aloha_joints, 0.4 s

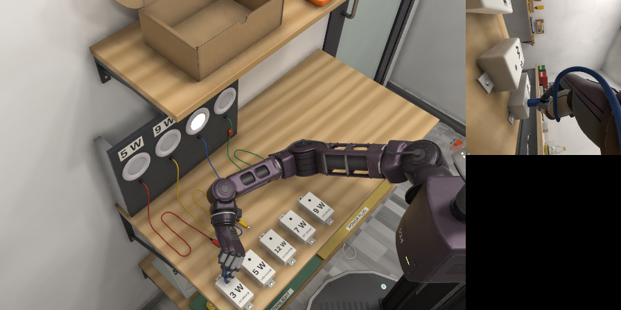R joints 56 28 -53 73 126 -66 -117, 536 17 55, 34 69 -63, -61 68 41, 0, tips 12 38 102, 12 54 106, 6 38 53, -8 35 47, -18 35 43. Torso joints 598. Base. Camera 532 448 1132, -2 -59 -81, -100 2 1
[0.978, 0.494, -0.921, 1.280, 2.193, -1.160, -2.039, 0.00, 0.012, 0.038, 0.102, 0.012, 0.054, 0.106, 0.006, 0.038, 0.053, -0.008, 0.035, 0.047, -0.018, 0.035, 0.043, 0.598, 0.000, 0.000, 0.000]

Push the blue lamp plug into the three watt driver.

[0.981, 0.499, -0.924, 1.291, 2.181, -1.157, -2.022, 0.01, 0.013, 0.032, 0.102, 0.014, 0.047, 0.102, 0.006, 0.038, 0.056, -0.008, 0.034, 0.050, -0.018, 0.035, 0.045, 0.597, 0.000, 0.000, 0.000]
